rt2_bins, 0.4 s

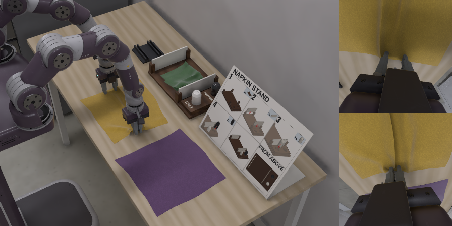R 437 -186 14, 0 -4 -100, 100 -5 0, 8. L 449 88 16, 0 5 -100, -100 5 1, 38. Base. Camera -108 -1320 1404, 36 59 -72, 85 -52 0

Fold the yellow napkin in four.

0 128 128 128 128 128 128 239 128 128 124 128 128 128 151 128 128 128
